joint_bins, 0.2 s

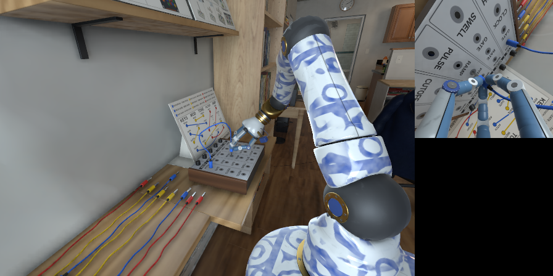R joints 45 36 -19 99 61 67 -118, 458 -319 103, 58 36 -73, 70 23 67, 10, tips 0 -11 145, 13 4 146, -13 5 147. Torso joints 524. Base. Camera 120 356 459, 53 -76 -39, -83 -56 -4

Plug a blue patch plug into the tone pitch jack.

128 130 129 128 129 127 126 0 128 128 128 128 128 128 128 128 128 128 128 128 128
